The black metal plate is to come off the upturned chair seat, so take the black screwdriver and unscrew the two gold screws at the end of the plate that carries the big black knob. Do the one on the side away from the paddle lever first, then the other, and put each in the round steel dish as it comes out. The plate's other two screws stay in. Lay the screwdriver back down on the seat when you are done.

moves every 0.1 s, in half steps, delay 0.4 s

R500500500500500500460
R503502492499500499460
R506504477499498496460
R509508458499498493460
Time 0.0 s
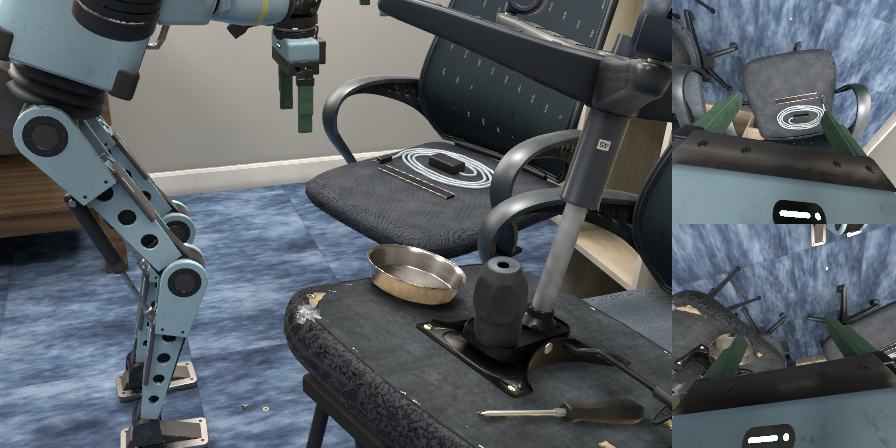C526 R487595533501600500471501596110e441536471 L520572630499600500471499596110e473530690

R516514437496496490472
R521518415494496486500
R526520398492494483500
R526522390490494482500e424506511
R528522389492494480500
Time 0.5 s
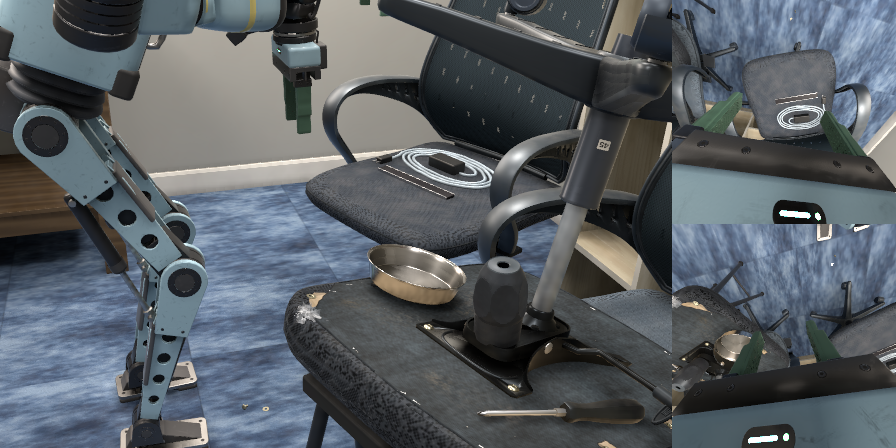C526 R488597526504600499470503595053e434539472 L520572630499600500471499596110e473530690

R529522387490494479500
R529522387490494479500
R532522390492494480500
R538520393492494480500
R548522397490494482500
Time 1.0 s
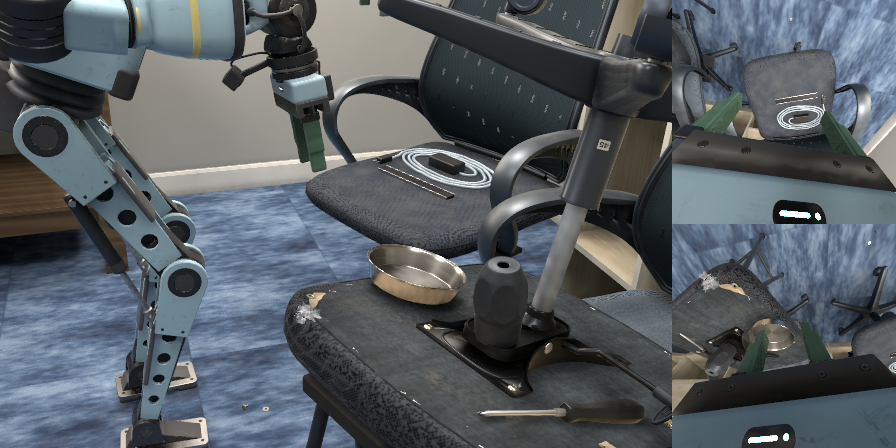C526 R495602498520598492466514593046e413543475 L520572630499600500471499596110e473530690

R557522402492494483500
R567522406493494484500e544504490
R573524409493496482500e554502489
R577524410493496482500
R576522412493494484500
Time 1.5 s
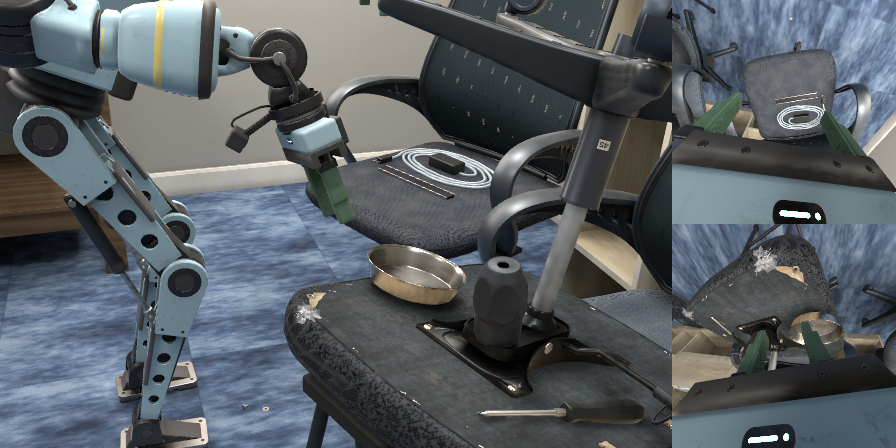C526 R507609466538591486464529589046e410546477 L520571630499600500471499596110e473530690

R571520419493494484500
R561518428494496486500
R547512445494498489500
R536504462496500493500
R521500479497500494500
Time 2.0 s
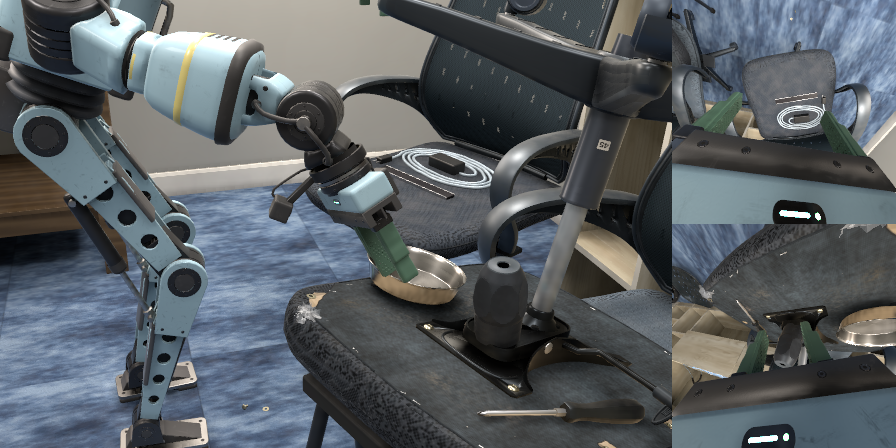C526 R525616442552584484464539585046e427547474 L520572630499600500471499596110e473530690

R509500492
hold
hold
R501498501
L500502500
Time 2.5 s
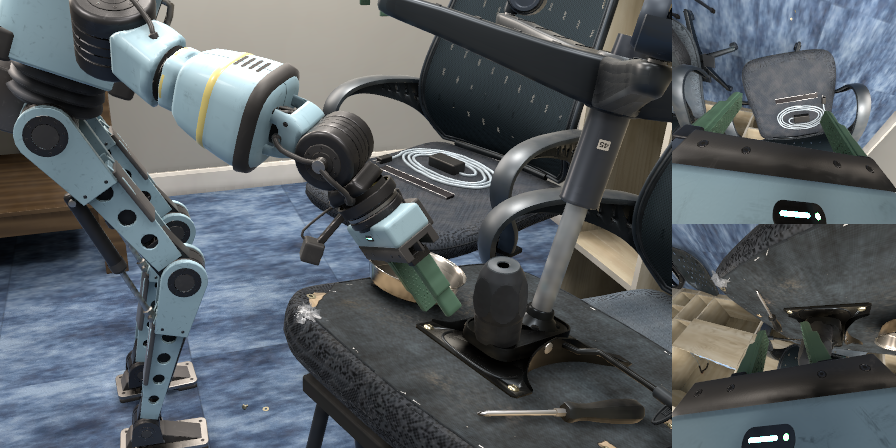C526 R533618432557580482466543583046e436549475 L520572630499600500471499596110e473530690

L500506500e501512499
L500510500e501522499
L500514500e501526499
Re499504496 L500512500e503526497
Re499506496 L500518500e503530497
Re496510496 L499520499e504532499
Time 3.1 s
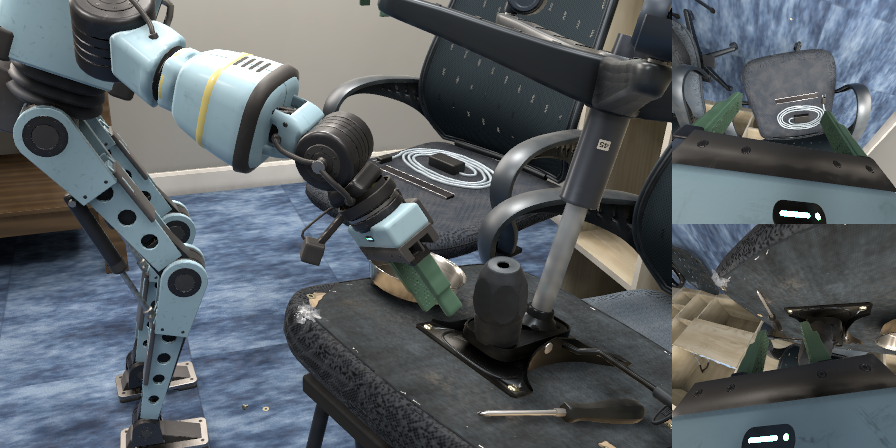C526 R533618433557580482466544583046e436549475 L520572630499600500471499596110e473531690

Re496512496 L500522500e504534499
Re496514496 L500524500e504536499
Re494514497 L500526500e504538499
Re494518497 L500528500e504542499
Re494520497 L500532500e504544499
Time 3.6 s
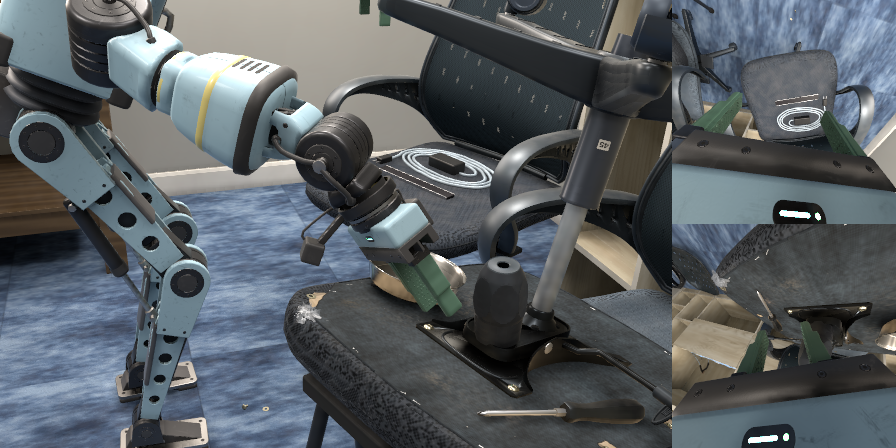C526 R533618433557580482466544583046e435551474 L520577630499600500471499596110e474541690

Re494522497 L500532500e506544497
Re494524497 L500534500e504546499
Re494524497 L500536500e504548499
Re494526497 L500540500e504550499
Re496528499 L500540500e504550499
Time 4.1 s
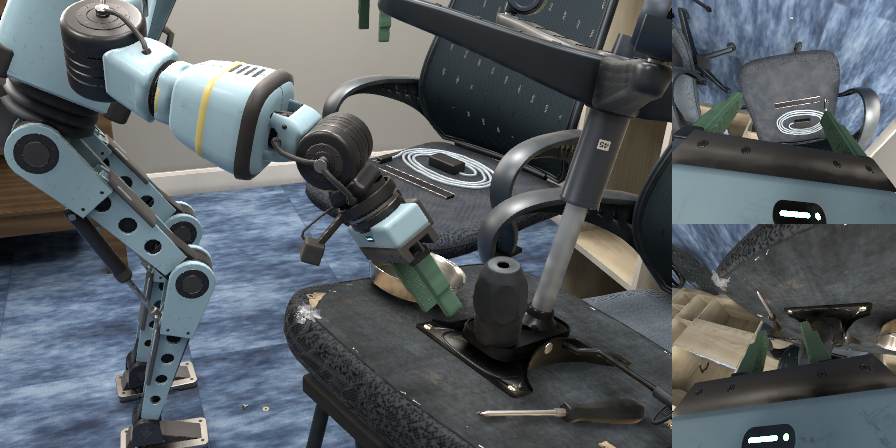C526 R533618432557580482466544583046e433556473 L520586630499600500471499596110e475553689

Re496528499 L501540501e503550497
Re497526500 L501542501e503550497
Re497526500 L500546500e501552499
Re499528499 L499546499e501552499
Re500528500 L500544500e503552497
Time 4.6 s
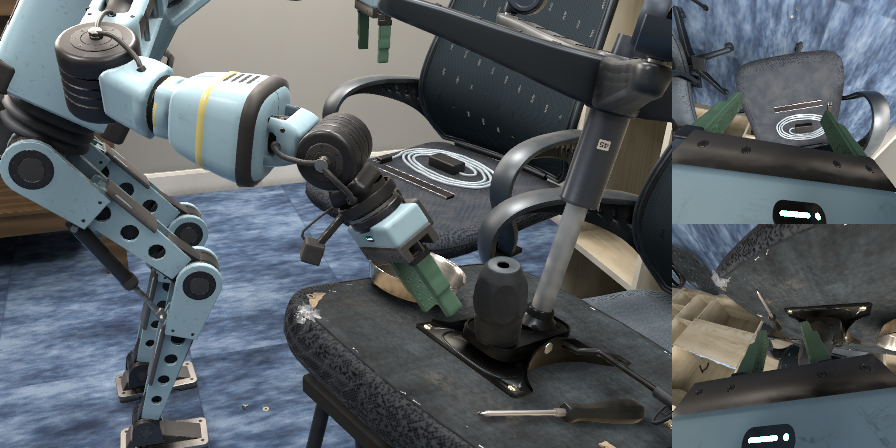C526 R533618433557580482466544583046e431563473 L520596630499600500471500596110e476566689

Re500528500 L500544500e503552497
Re500530500 L500544500e503550497
Re501530501 L500540500e504546499
Re503528500 L500538500e506542500
Re503528500 L500538500e506540503
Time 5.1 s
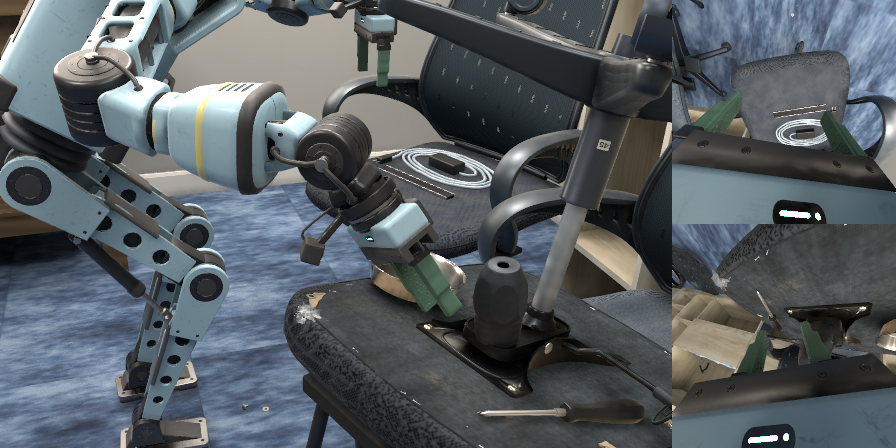C526 R533618432557580482466543583046e431571473 L520608630499600500471499596110e477581688

R500500500e503528500 L500538500e507540504
Re504530501 L500540500e508540503
Re504530501 L500540500e507540504
Re506528500 L500538500e508538506
Re507530501 L500540500e510540507
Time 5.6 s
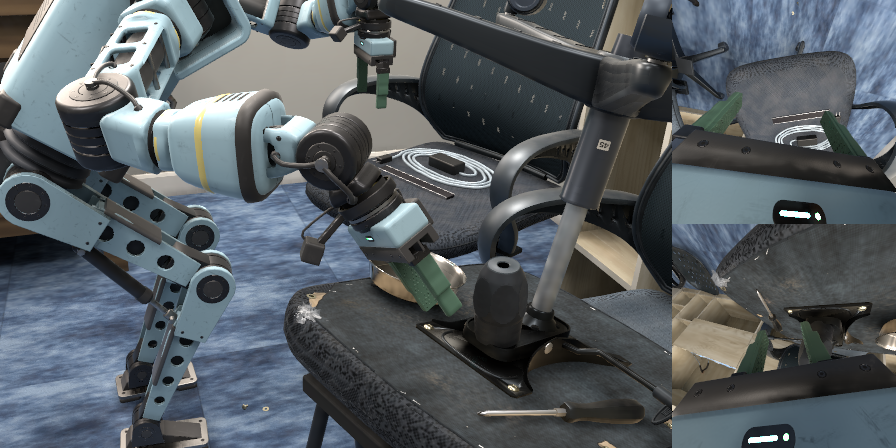C526 R533618432557580482466543583046e431579473 L520619630499600500471499596110e478593689

Re507532501 L501542501e511542506
Re510534502 L501540501e511542506
Re510534502 L500538500e511540506
Re510530502 L500536500e513538507
Re510532502 L500534500e514538506
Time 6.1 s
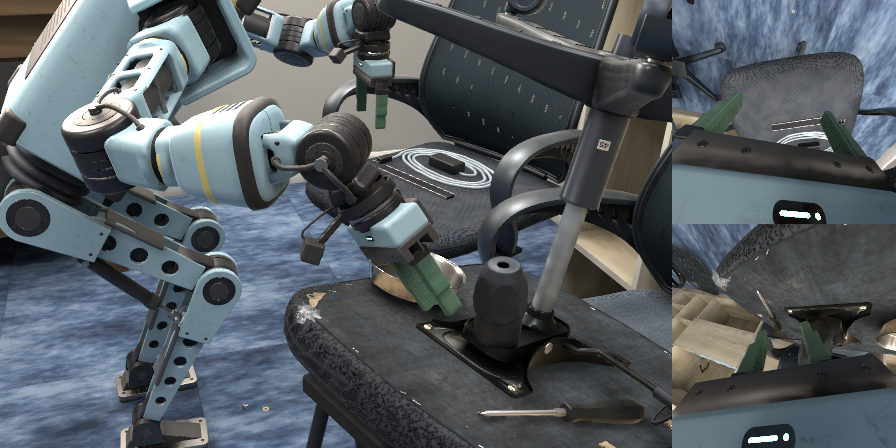C526 R533618432557580482466543583046e432587473 L520630630499600500471500596110e480604691

R500502500e513534502 L500532500e514540506
Re513530502 L500530500e513536504
Re511524500 L500528500e511530506
Re510520502 L500524500e510524504
R500502500e510518502 L500522500e507522504
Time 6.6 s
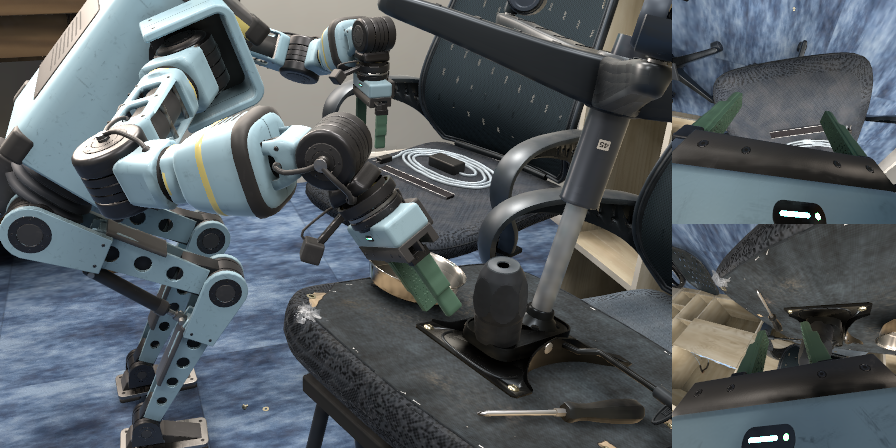C526 R533618432557580482466543583046e435596474 L520640630499600500471499596110e484614692

R501502501500498500500e508516500 L500520500e506520503
R500502500e508514500 L500518500e506518503
Re507512501 L500516500e506514503
R500502500 L499512499e504510501
L499508499e503508500
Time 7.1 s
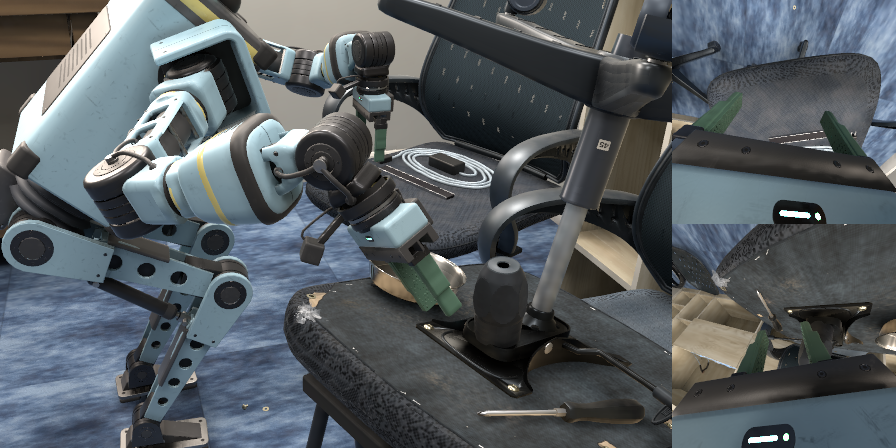C526 R533618432557580482466543584046e437601474 L521646631499600500471499596110e486620693

L500506500
hold
L500502500
hold
hold
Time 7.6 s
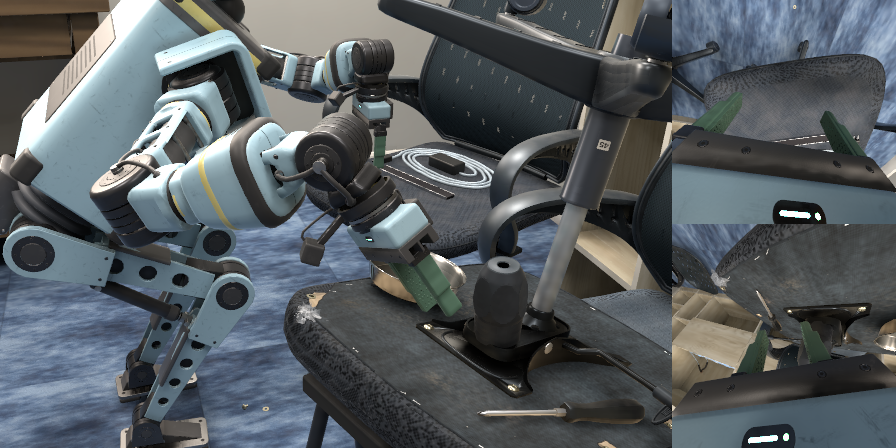C526 R533618432557580482465543583046e438604474 L520650630499600500471499596110e487624694

R511506494500500500494
R527512488
R548520478
R564526471499500499500
R577532467
R580534464
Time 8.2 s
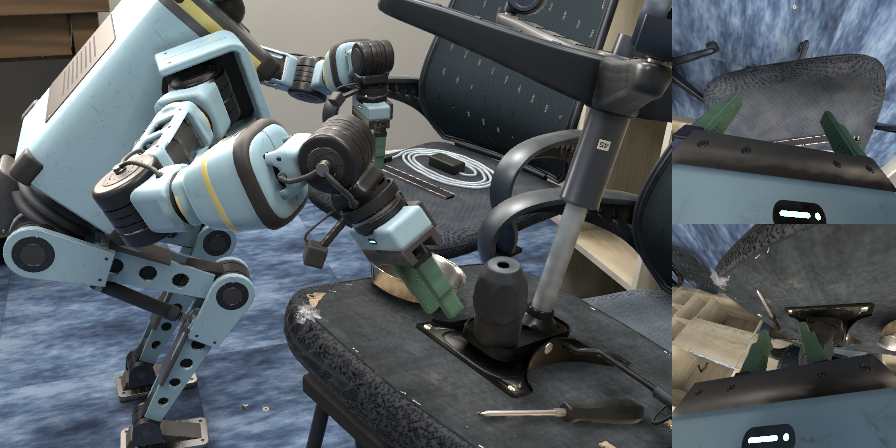C526 R536619431557580482465543583040e441604474 L520650630499600500471500596110e487624694

R577532464499500499500
R571528467499502496500
R554522475
R536514482
R517506489
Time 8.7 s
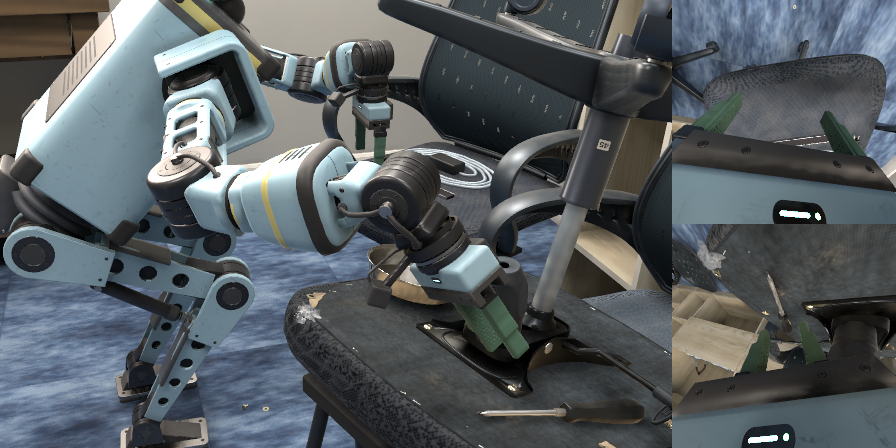C526 R553626423558580482465543583040e456601474 L520650630499600500471500596110e487624694

R506500497
R500500500
hold
hold
R500500500
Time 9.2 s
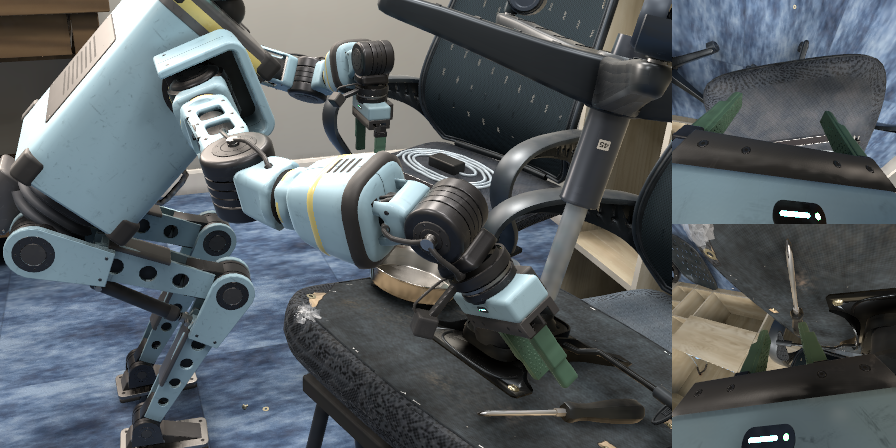C526 R563631418559579482467544583040e472596477 L520650630499600500471499596110e487624694

R504504501500500500497
R510512504
R520522509
R530534513
R535540513
R537538512
R532532510
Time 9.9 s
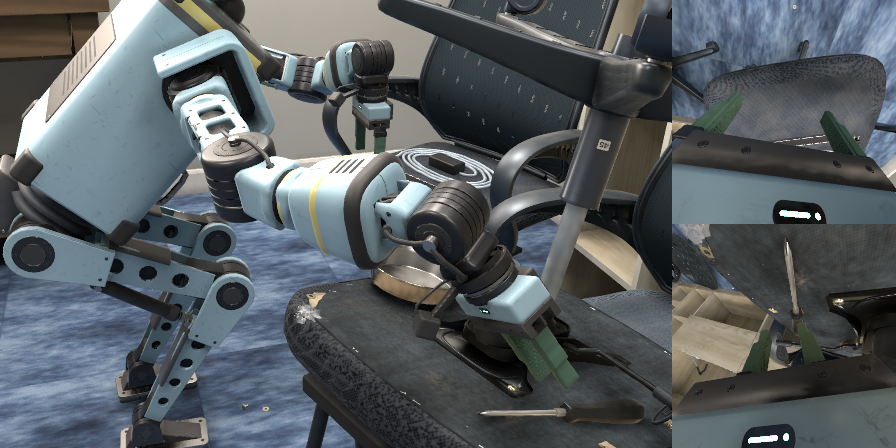C526 R565632419559579481467544583037e474596478 L520650630499600500471499596110e487624694

R527528507
R520520503
R514512503
R508508503
hold
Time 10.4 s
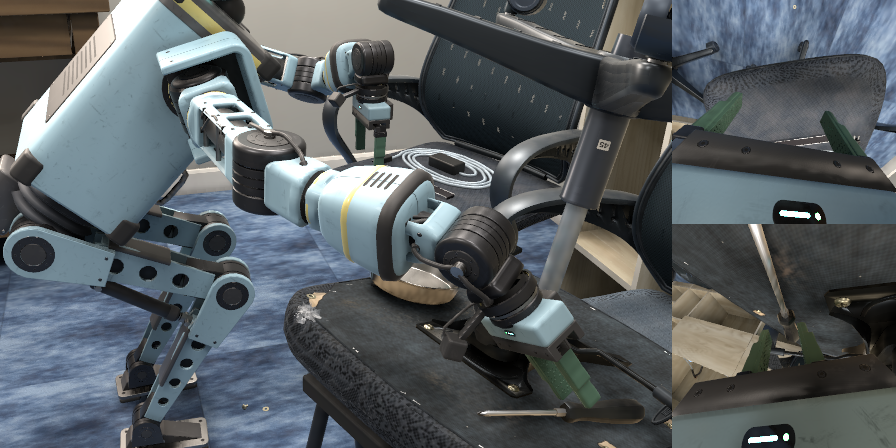C526 R574642422559579481467545583037e483595482 L520650630499600500471499596110e487624694

hold
hold
R501502501
R503506500
R500500500
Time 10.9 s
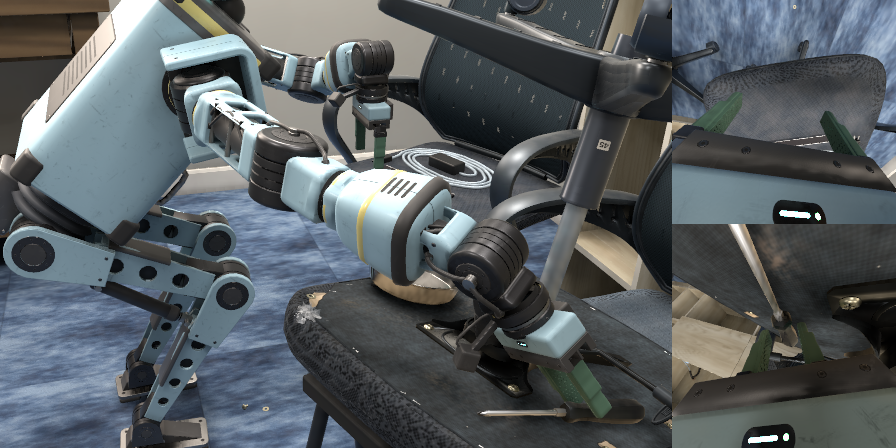C526 R577644422559579481467545583037e486596483 L520650630499600500471500596110e487624694

hold
hold
hold
hold
hold
R500502500500500500489
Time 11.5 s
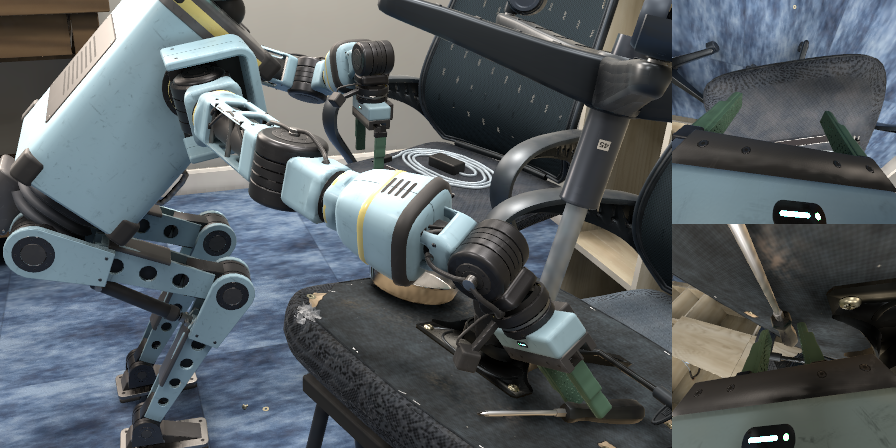C526 R577645422559579481467545583037e486596483 L520650630499600500471499596110e487624694

R501506499
R503508497
R503506497
hold
hold
hold
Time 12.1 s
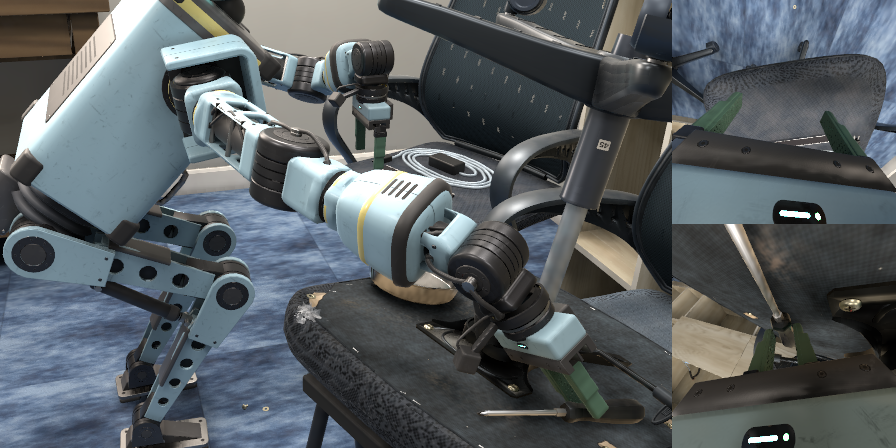C526 R577645422559579481467545583026e487596484 L520650630499600500471500596110e487624694

R497502497500500500474
hold
hold
R500502500
hold
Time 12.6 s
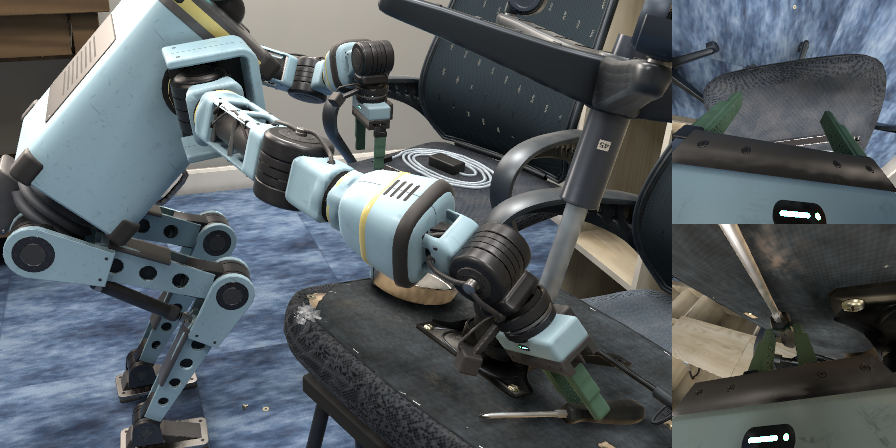C526 R577645422559579482467545583022e488596484 L520650630499600500471500596110e487624694

hold
R496496499
R492490497
R486478497
R479466496
R469456494
R462450493
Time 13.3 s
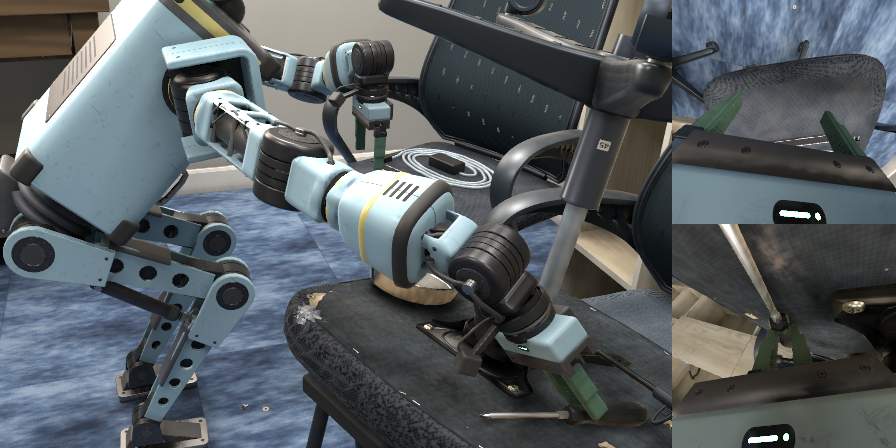C526 R577645422559579482466545583019e487596483 L520650630499600500471499596110e487624694

R459448490
R460452491
R469462494
R479474496
R492488497
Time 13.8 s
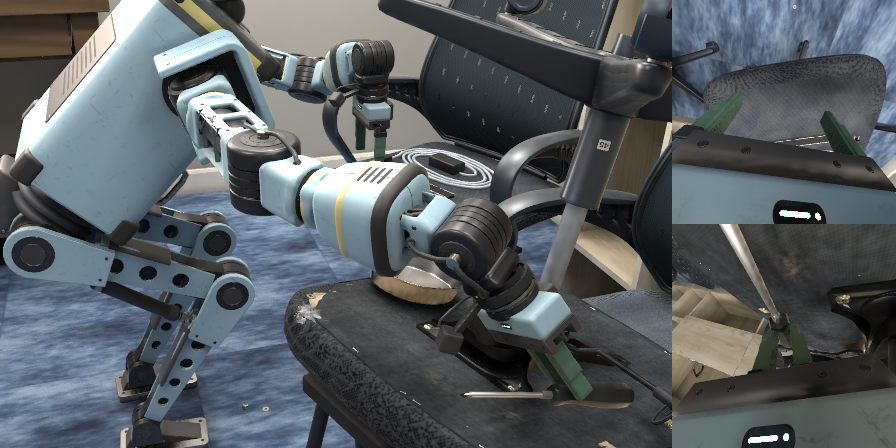C526 R569634420559579482467545583019e476596478 L520650630499600500471500596110e487624694

hold
hold
hold
R493488510506500497500 L500500500500500500460
R486474520514500497500 L500500500500500500460
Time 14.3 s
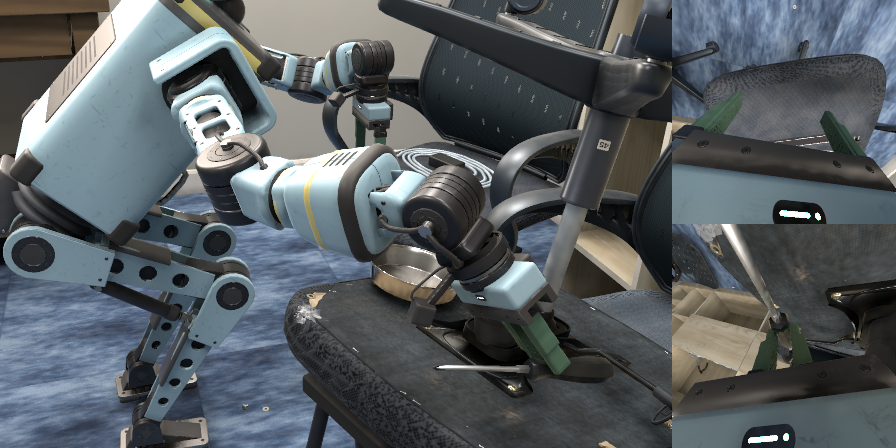C526 R563627419559579482467544583019e472597477 L520650630499600500471499596110e487624694

R476456535525500497500 L500500500500500500460
R468440551535500496500 L500500500500500500460
R458426563545500495500 L500500500500500500464
R451420573552500496500
R454430584550500499500e477508494 L500498494496500499500
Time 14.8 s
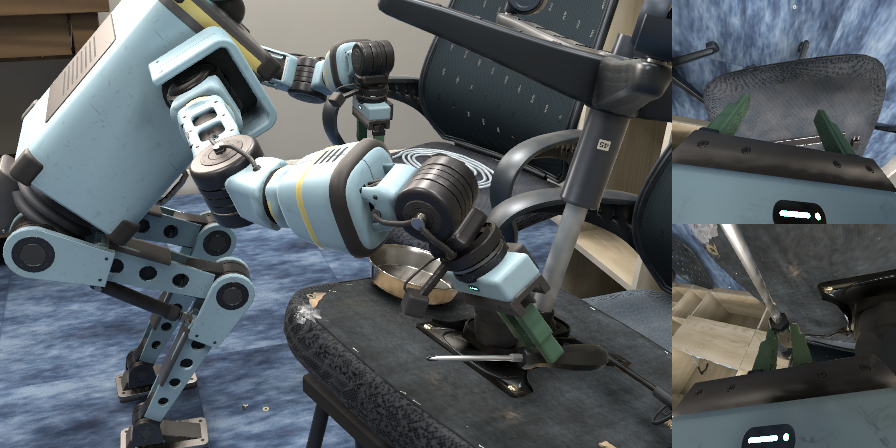C526 R560622423560579490468536587019e469598476 L520650630499600500471499596076e487624694

R461450594544500502500e466514494 L499496487492500497500e500492508
R471478604537500503500 L497492477487500496500e503486514
R479502613530502505500 L496488467482498493500e503484517
R482520621524502504500 L495486460475498491500e501488518
R485526624521500504500 L495484455472500491500e497492517
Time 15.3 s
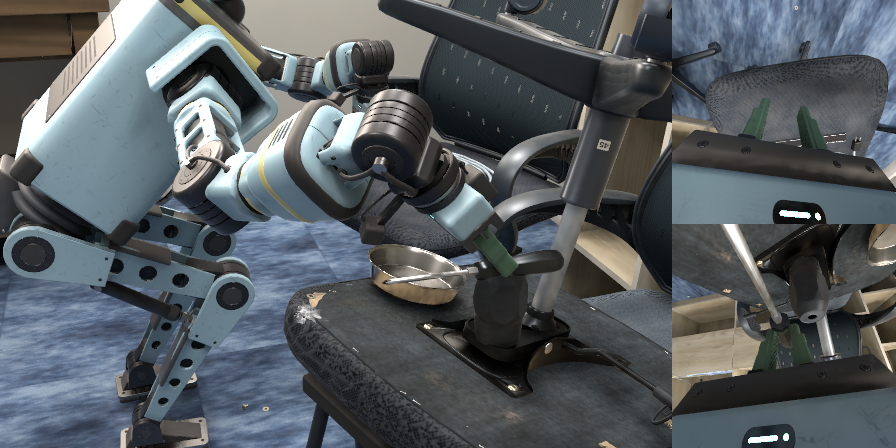C526 R549604444563575522469498595019e463600475 L520650629500600497471503596040e487624695

R485530624521500504500 L495484452472500491500e494506508
R486530626521502504500 L495482449470498490500e493518504
R486530626520502506500 L495484452470498490500
R488530624520502506500 L495482452470498490500
R486530623520502506500 L495482452470498490500
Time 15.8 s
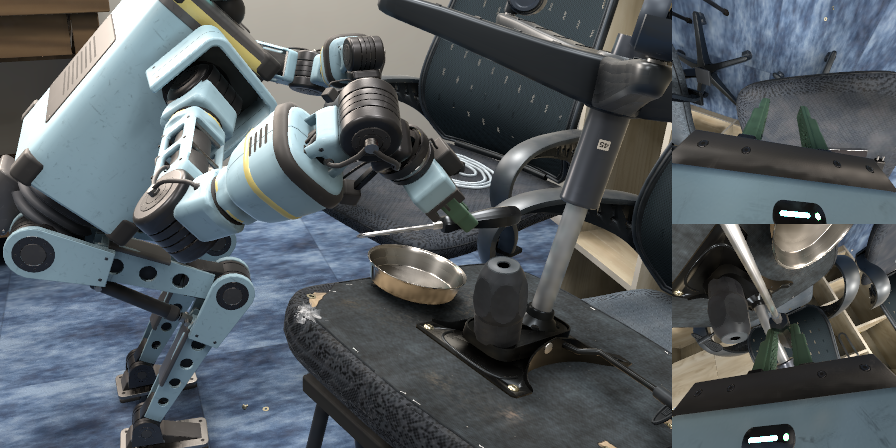C526 R544607472561571535472478593019e452609475 L519646619507597478471523593040e487621698

R485530624520500506500e479512504 L495482452470500490500
R486530626521500507500 L495482452470500490500
R486532626523500506500 L495480452470498490500
R488534624525500506500 L493480453470498490500
R489536623528498509500 L493480453470498490500
